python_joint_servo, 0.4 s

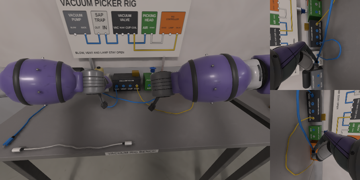R joints 145 32 -113 109 40 -83 44, 632 -163 110, 34 -69 -64, 91 41 4, 2, tips 14 35 124, 16 59 125, 7 45 62, -10 43 56. L joints 141 40 -109 108 35 -73 34, 656 192 109, 43 63 -64, -85 53 -4, 2, tips 14 -35 124, 16 -59 125, 6 -45 62, -11 -43 56. Torso joints 273. Base. Head 0 31. Camera 215 0 378, 86 0 -52, 0 -100 0
right.servo_j([2.525, 0.559, -1.975, 1.896, 0.698, -1.456, 0.775])
right.gripper.move(0.002)
right.move_thumb(0.014, 0.035, 0.124)
right.move_index(0.016, 0.059, 0.125)
right.move_middle(0.007, 0.045, 0.062)
right.move_ring(-0.010, 0.043, 0.056)
left.servo_j([2.463, 0.706, -1.909, 1.880, 0.619, -1.269, 0.587])
left.gripper.move(0.002)
left.move_thumb(0.014, -0.035, 0.124)
left.move_index(0.016, -0.059, 0.125)
left.move_middle(0.006, -0.045, 0.062)
left.move_ring(-0.011, -0.043, 0.056)
torso.move(0.273)
base.move(0.000, 0.000, 0.000)
head.move(0.001, 0.541)

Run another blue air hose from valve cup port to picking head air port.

right.servo_j([2.528, 0.560, -1.974, 1.903, 0.698, -1.462, 0.778])
right.gripper.move(0.000)
right.move_thumb(0.015, 0.043, 0.122)
right.move_index(0.017, 0.051, 0.122)
right.move_ring(-0.010, 0.042, 0.056)
left.servo_j([2.466, 0.710, -1.909, 1.887, 0.618, -1.273, 0.588])
left.gripper.move(0.000)
left.move_thumb(0.015, -0.041, 0.122)
left.move_index(0.017, -0.053, 0.122)
base.move(0.057, -0.038, 0.055)
